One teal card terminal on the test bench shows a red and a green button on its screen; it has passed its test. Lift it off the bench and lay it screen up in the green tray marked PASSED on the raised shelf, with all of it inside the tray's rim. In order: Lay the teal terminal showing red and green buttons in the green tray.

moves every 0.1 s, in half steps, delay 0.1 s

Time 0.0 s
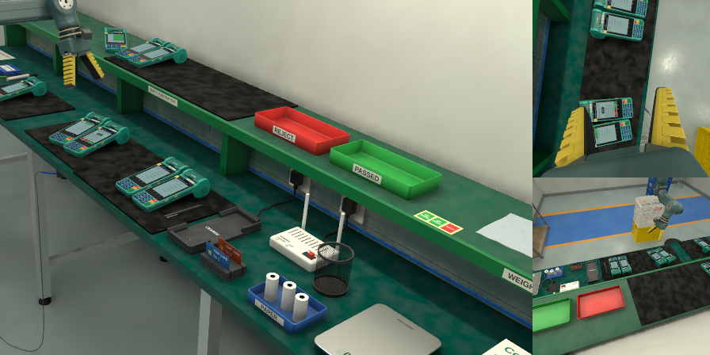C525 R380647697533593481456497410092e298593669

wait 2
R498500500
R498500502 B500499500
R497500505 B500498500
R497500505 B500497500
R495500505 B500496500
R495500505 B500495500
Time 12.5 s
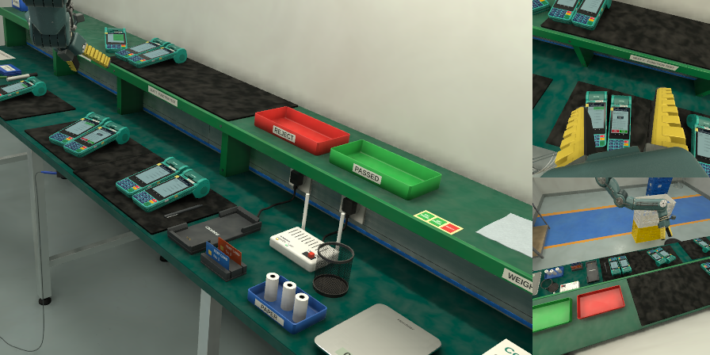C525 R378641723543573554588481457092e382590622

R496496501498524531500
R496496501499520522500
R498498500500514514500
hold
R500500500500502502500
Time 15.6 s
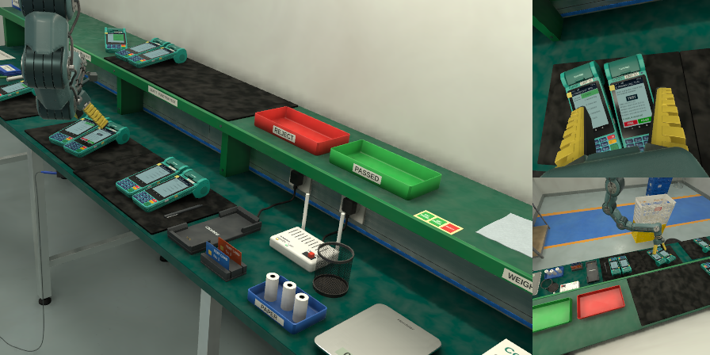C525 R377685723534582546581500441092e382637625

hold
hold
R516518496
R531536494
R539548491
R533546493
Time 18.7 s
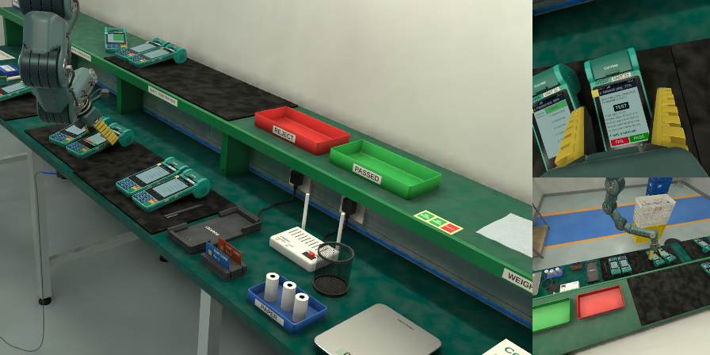C525 R387697720537582544576501435092e383638622

hold
hold
R500504498498500498460
R500504498498500498460
R500504498498500498460
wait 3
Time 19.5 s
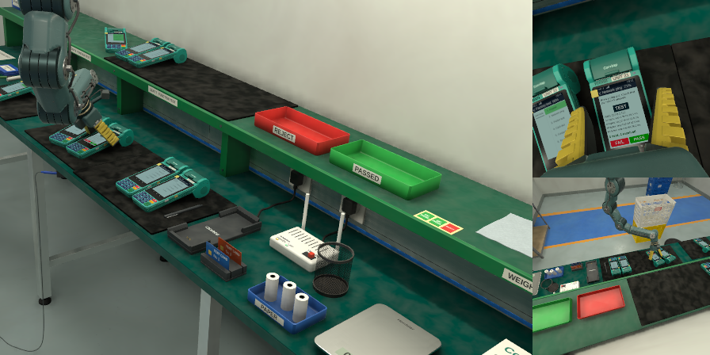C525 R387698720536582544576501435092e383639622

R501506496498500498460
R502504498500500498460
R500504498500500498490
R500502498500500500490
R500488498500500500490
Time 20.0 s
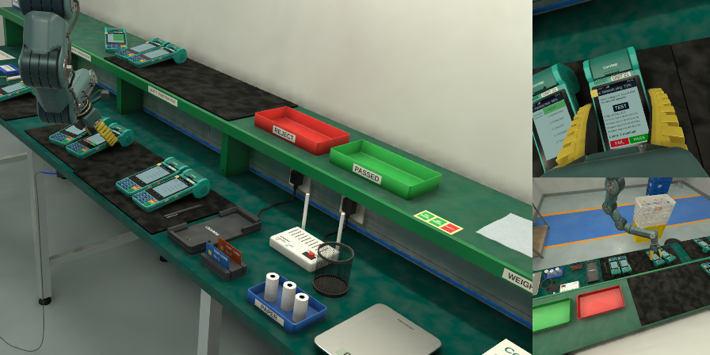C525 R387698720537582544576500435078e383639622

R500464498
R502434502500502500500
R505416503498504502500
R512404502499512504500
R524396499497522508500
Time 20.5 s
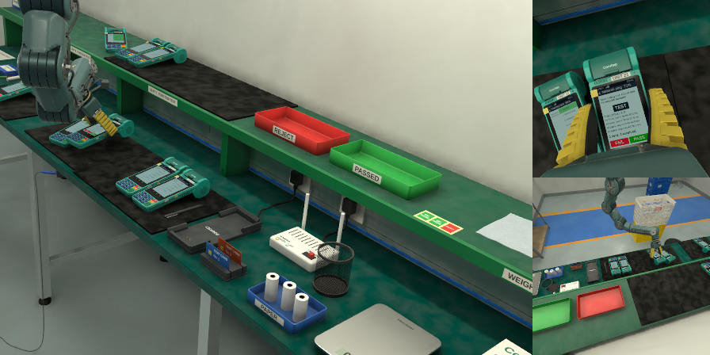C525 R387687720537582543575500434078e383637621

R530390500495530511500
R534388499495534511500
R538388499495536509500
R546392498495538507500
R556402498495538507500
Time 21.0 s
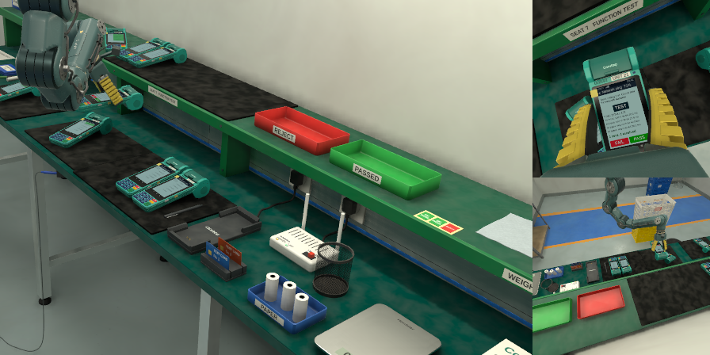C525 R395660718539587530556503417078e384631630

R569414501495538507500
R585430501495540505500
R595446501496540503500
R603458502496540501500
R607462502496538499500
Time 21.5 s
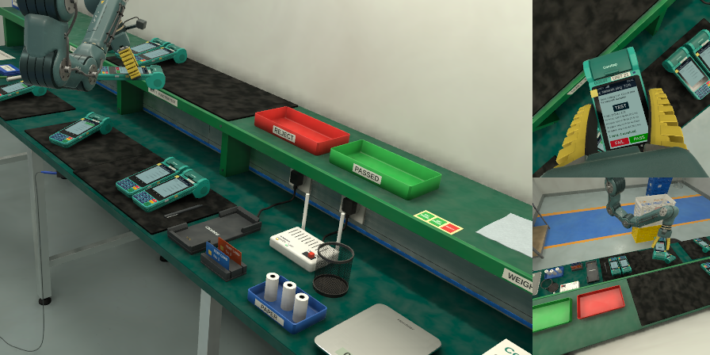C525 R414640718542590511523501403078e390622644

R607462500496538499500
R606462492497538496500
R605460488497538494500
R605458484497538494500
R604454480499538492500
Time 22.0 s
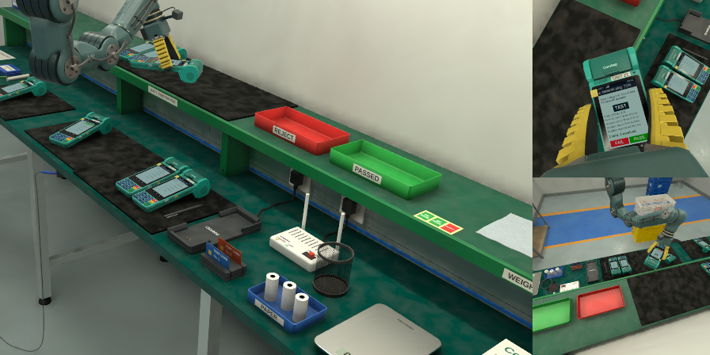C525 R446630715544589490484497401078e405605654

R601454474499536490500
R599454470497534490500
R599452470496534488500
R593454471498532488500
R583460473498528488500
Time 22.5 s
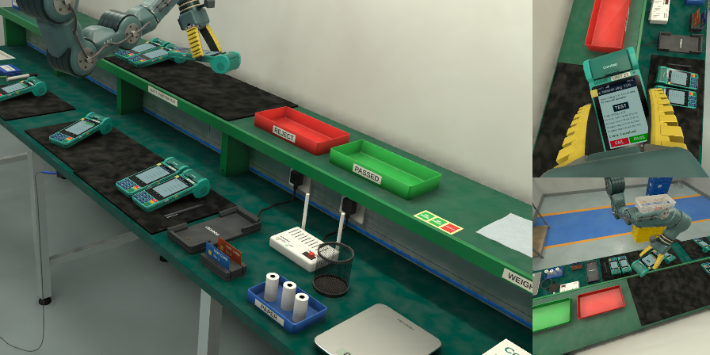C525 R470619708545586474455497411078e415595658

R566468479499522490500
R543478486499514492500
R521486493499508496500
hold
R502496502
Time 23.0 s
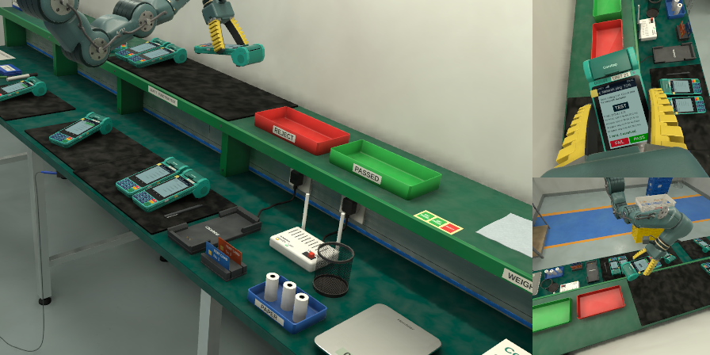C525 R485612703545582465439499421078e423588660

hold
hold
B500498500
B500491500
Re495492497 B500482500
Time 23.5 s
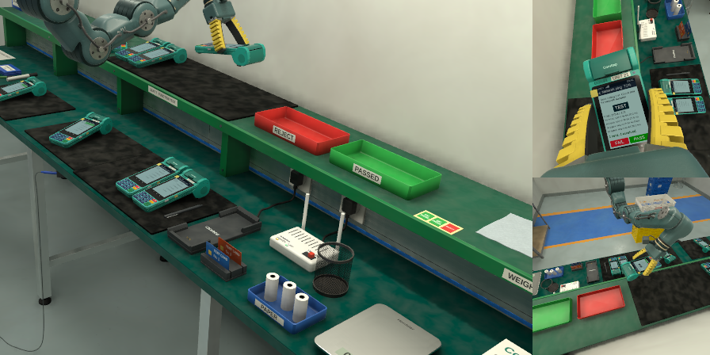C525 R486612703545582465439500421078e424588660

B500472500
B500463500
B500454500
B499447499
B499441499
